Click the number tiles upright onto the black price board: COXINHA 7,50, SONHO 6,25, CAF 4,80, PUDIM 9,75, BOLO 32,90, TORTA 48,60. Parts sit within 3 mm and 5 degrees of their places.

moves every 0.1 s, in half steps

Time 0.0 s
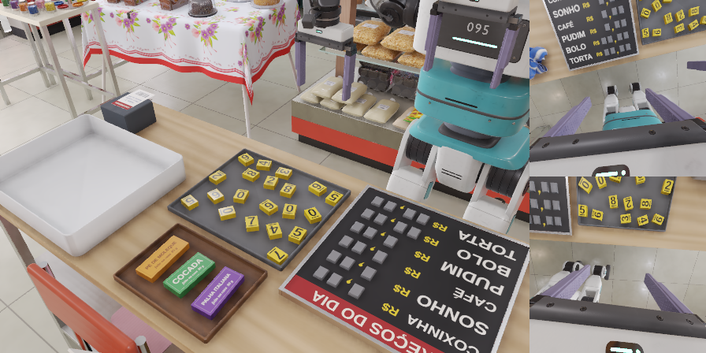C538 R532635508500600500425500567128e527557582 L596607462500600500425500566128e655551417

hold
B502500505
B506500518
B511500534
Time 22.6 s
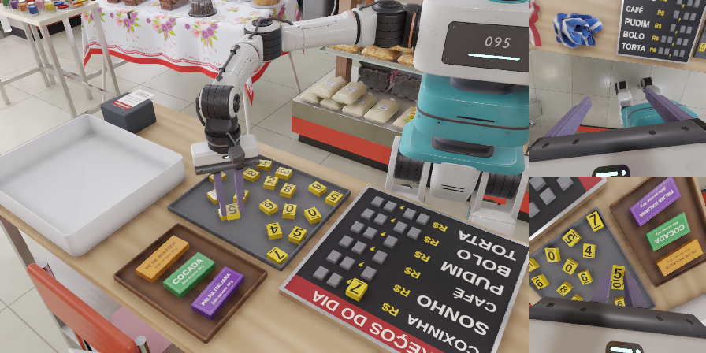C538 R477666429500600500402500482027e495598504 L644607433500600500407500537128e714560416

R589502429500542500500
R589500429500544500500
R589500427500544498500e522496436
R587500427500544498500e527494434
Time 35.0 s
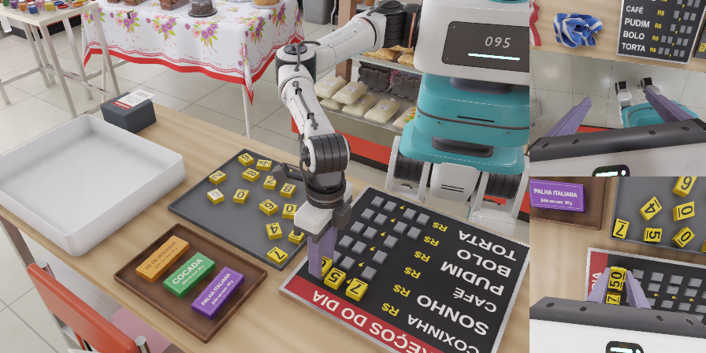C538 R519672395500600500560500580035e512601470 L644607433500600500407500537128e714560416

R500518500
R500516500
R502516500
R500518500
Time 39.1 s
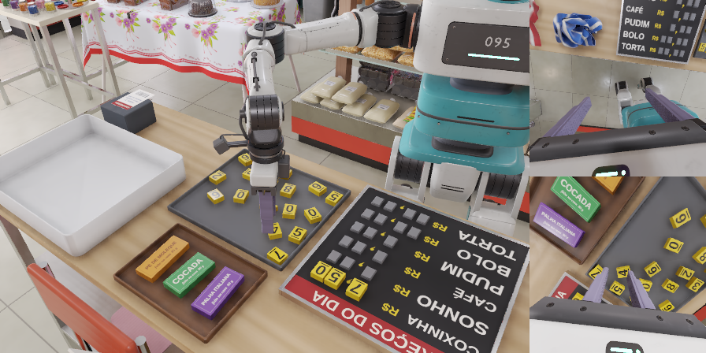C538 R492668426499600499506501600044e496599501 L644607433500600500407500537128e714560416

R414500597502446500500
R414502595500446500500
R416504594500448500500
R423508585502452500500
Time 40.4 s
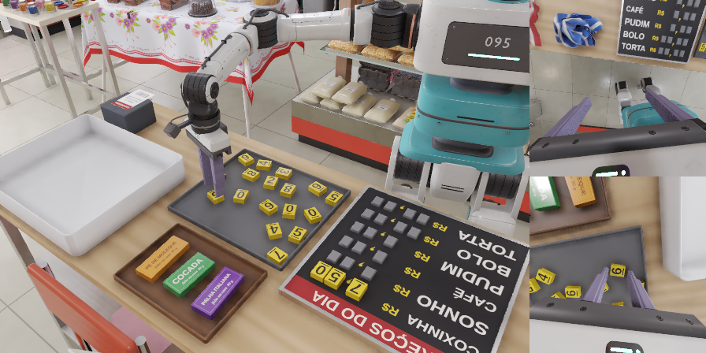C538 R462673460500600500444500583044e494600528 L644607433500600500407500537128e714560416

hold
R500508500500498500500
R500516500
R500524500
R500526498
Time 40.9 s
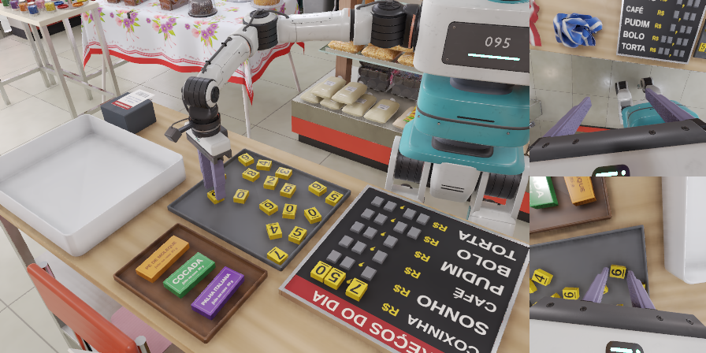C538 R462675460500600500443500582044e494601527 L644607433500600500407500537128e714560416

R500520500
R500512500
hold
hold
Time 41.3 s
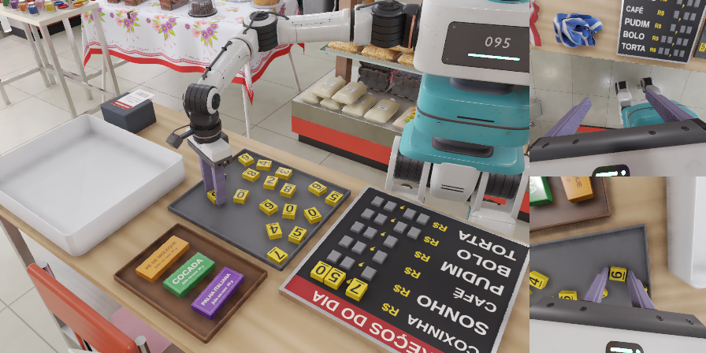C538 R462679460500600500443500582044e494601527 L644607433500600500407500537128e714560416

R500500500500500500481
hold
hold
hold
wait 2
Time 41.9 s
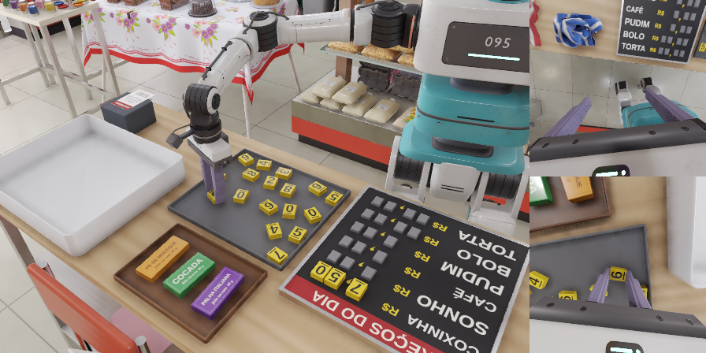C538 R462679460500600500443500582035e494601527 L644607433500600500407500537128e714560416

R500492500
R500482500
R500474500
R502472498500502500500
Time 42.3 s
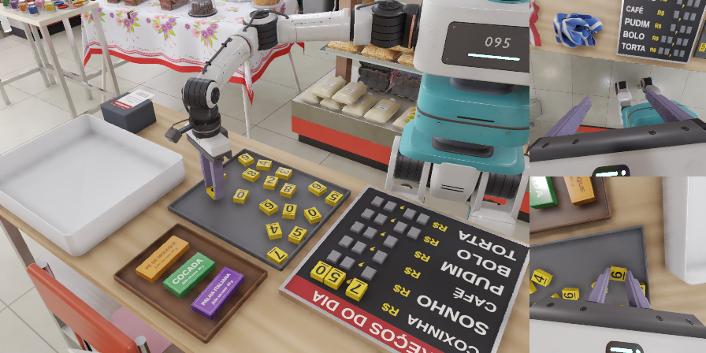C538 R462675460500600500444500583035e494601528 L644607433500600500407500537128e714560416

R509470493500504500500
R522472483500508500500e499488492 Le500500500
R542474466502518500500
R562478449500528500500
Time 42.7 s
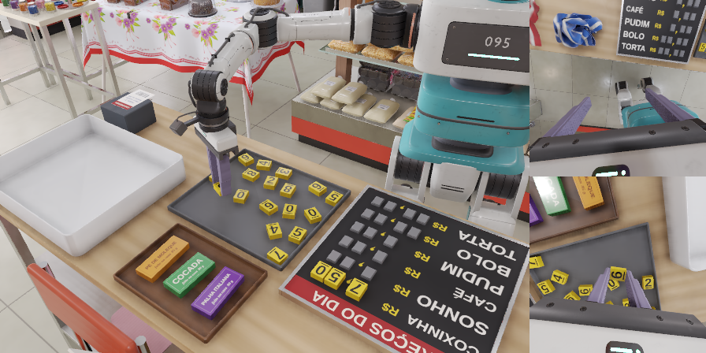C538 R469669454499600500453500588035e494599526 L644607433500600500407500537128e714560416

R578486437500534500500
R587490429500538498500
R591496427500540498500
R591500427500540498500e503496435
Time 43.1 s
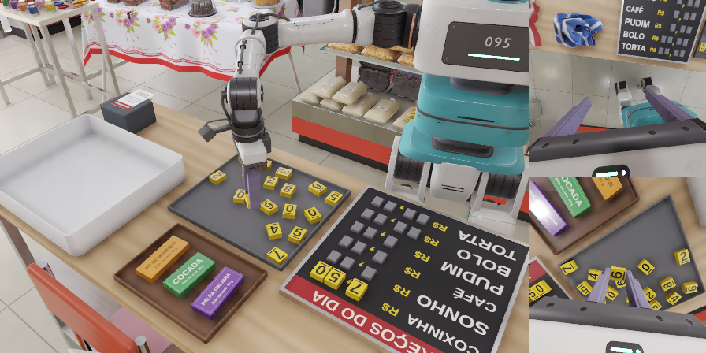C538 R488667438500600500480500598035e494599515 L644607433500600500407500537128e714560416

R591500427500540500500e509494430
R591498427500540500500e512498428
R593500427500540498500e518500425
R591500425498542498500
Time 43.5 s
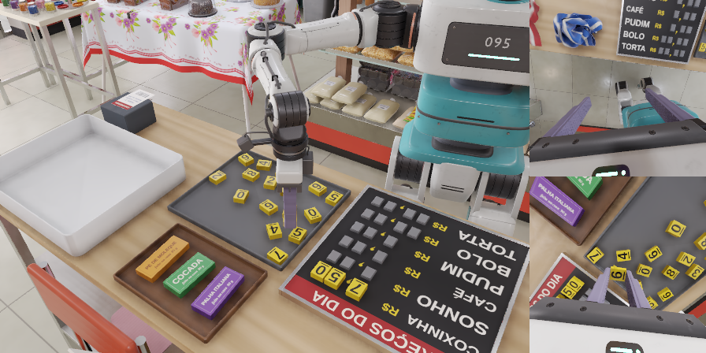C538 R506667424500600501507499600035e497598498 L644607433500600500407500537128e714560416

R591500425498542500500
R591502427500540500500
R591502427500540500500
R589502427498540500500e548498425
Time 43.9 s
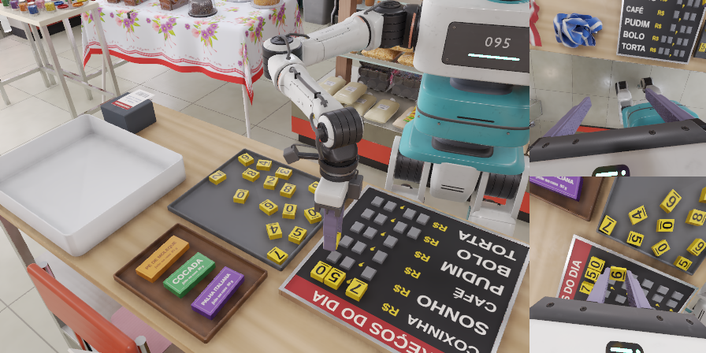C538 R529667405500600501541499591035e505599479 L644607433500600500407500537128e714560416

R580506435498536500500e551496430
R569510444498530500500
R549512461498522500500
R529514476498512500500
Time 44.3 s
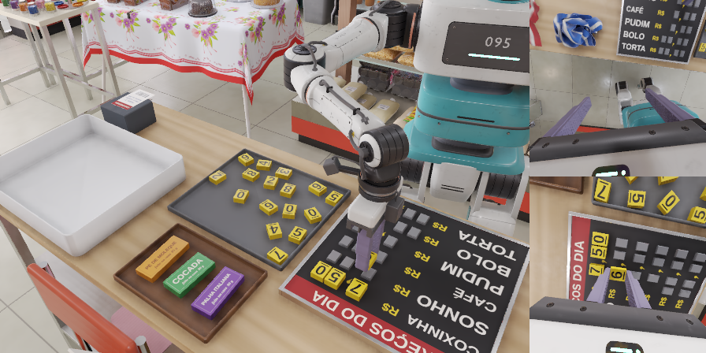C538 R542669395499600501559500581035e516600465 L644607433500600500407500537128e714560416

R511514490
R502514498
hold
R500502500500502500500
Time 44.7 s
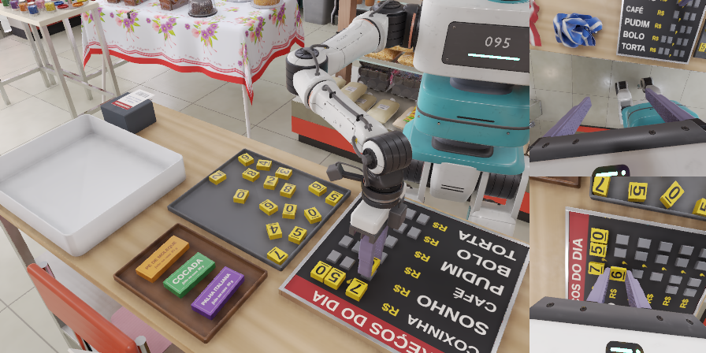C538 R543672394500600500559500580035e517601464 L644607433500600500407500537128e714560416

hold
hold
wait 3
R500508498
R500514498
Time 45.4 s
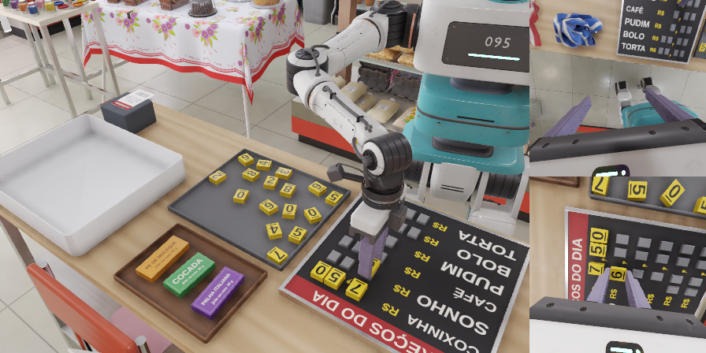C538 R543673394500600500560500580035e517601464 L644607433500600500407500537128e714560416

R500518500
R500516500
R500518500
R500518500
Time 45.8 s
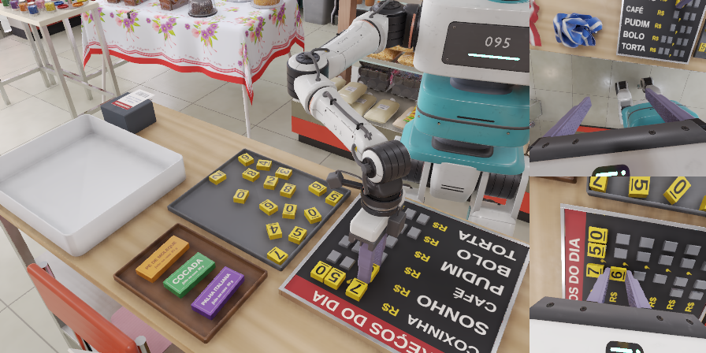C538 R543676394499600500560500580035e518603464 L644607433500600500407500537128e714560416

R500522500
R500530500
R500536500
R500540502
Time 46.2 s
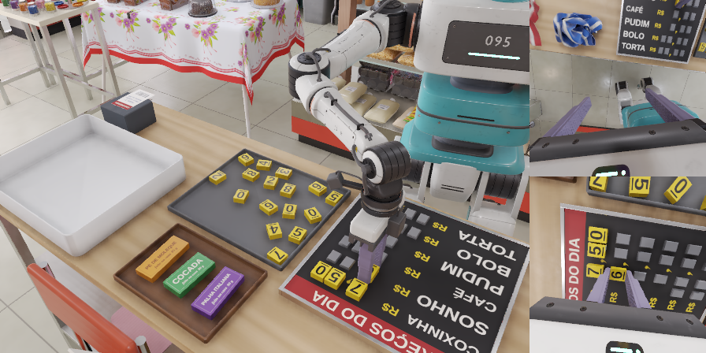C538 R543676393499600500560501580035e518604464 L644607434500600500407500537128e714560416

hold
hold
R500528502
R500514502
R500504502
